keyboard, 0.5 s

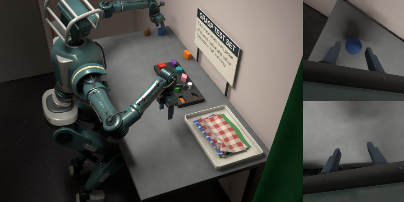R 68 1083 1168, -2 100 2, 49 2 -87, 65. L 64 1184 2126, 29 93 22, 62 0 -79, 60. Base. Camera 1247, 0 66 75, 100 0 0

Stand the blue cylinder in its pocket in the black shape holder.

L> d3 f21 w1
